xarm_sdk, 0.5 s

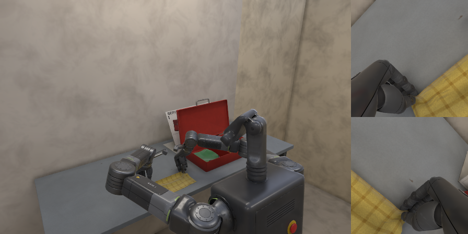R 608 -98 19, -25 -1 -97, 96 13 -25, 0, tips 16 40 125, 24 51 126, 4 48 126, -13 47 122, -27 49 109. L 606 118 20, -25 -1 -97, -96 10 25, 0, tips 11 -40 124, 22 -49 125, 4 -53 126, -12 -47 122, -27 -49 110. Base. Camera -371 593 782, 78 -52 -34, -56 -83 -1
right.set_servo_cartesian([608.4, -97.7, 19.5, -165.7, -1.5, 97.4])
right.set_gripper_position(0)
right.move_thumb(15.9, 39.9, 124.7)
right.move_index(24.4, 50.8, 125.8)
right.move_middle(4.2, 47.8, 125.9)
right.move_ring(-12.6, 47.0, 121.8)
right.move_little(-27.4, 49.0, 109.4)
left.set_servo_cartesian([606.4, 118.1, 19.8, 165.6, -1.8, -95.7])
left.set_gripper_position(0)
left.move_thumb(10.7, -40.4, 124.4)
left.move_index(21.6, -48.6, 125.1)
left.move_middle(3.7, -52.9, 125.7)
left.move_ring(-12.4, -47.3, 121.9)
left.move_little(-27.1, -49.3, 109.5)
base.move(0.0, 0.0, 0.0)

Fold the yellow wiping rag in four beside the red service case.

right.set_servo_cartesian([609.9, -97.7, 23.0, -165.7, -1.5, 97.4])
right.set_gripper_position(422)
right.move_thumb(15.3, 14.6, 124.0)
right.move_index(21.1, 77.5, 125.1)
right.move_middle(3.6, 76.9, 125.5)
right.move_ring(-13.2, 78.0, 122.0)
right.move_little(-28.6, 77.7, 109.9)
left.set_servo_cartesian([607.9, 118.7, 22.4, 165.7, -1.8, -95.7])
left.set_gripper_position(435)
left.move_thumb(15.2, -14.0, 124.3)
left.move_index(20.8, -78.6, 125.9)
left.move_middle(3.9, -77.3, 125.6)
left.move_ring(-12.6, -79.0, 122.0)
left.move_little(-27.9, -80.0, 109.1)
